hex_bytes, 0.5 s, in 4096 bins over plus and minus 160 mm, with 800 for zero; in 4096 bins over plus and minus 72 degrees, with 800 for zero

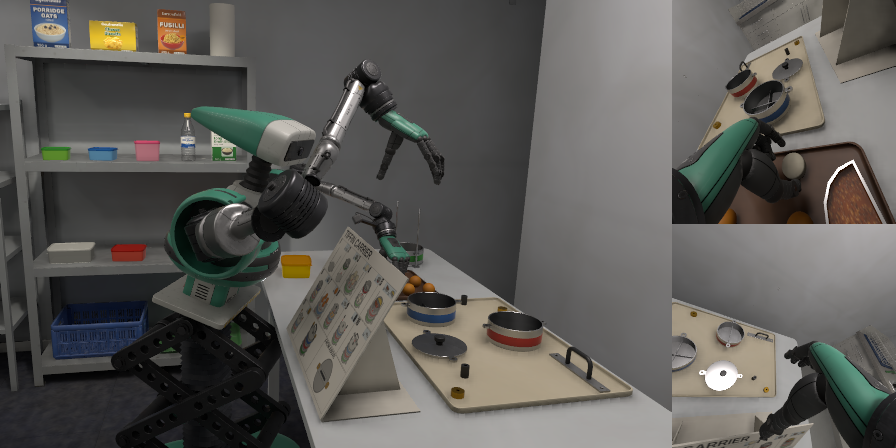R 157 143 1155, 0 100 0, 98 0 -20, 96, tips 15 -12 123, 21 106 124, 4 106 125, -13 107 122, -28 104 102. L 166 513 1567, -14 98 -10, -55 0 84, 36, tips 15 -12 125, 15 -82 126, 6 -44 74, -10 -40 66, -21 -39 59. Base. Camera 1312, 1 21 98, 100 -3 0

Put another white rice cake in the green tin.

8008008008008008000008008008008008008008008008008008008008008008007DB8038C8800800800C2B8007C2800800861801800800800800800800800800800800800800
